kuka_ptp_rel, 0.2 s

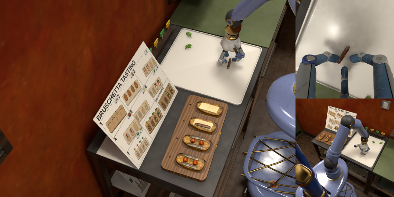R joints 14 30 -2 118 2 31 -25, 446 -110 30, 0 0 -100, 99 14 0, 29, tips 0 -23 133, 19 11 133, -20 11 132. Torso joints 505. Base. Camera 186 1116 1309, 31 -54 -78, -90 -43 -7

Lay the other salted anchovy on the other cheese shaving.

PTP_REL {A1 0.11, A2 2.71, A3 0.17, A4 -0.22, A5 0.11, A6 -2.26, A7 -0.08}
GRIP(29.6)
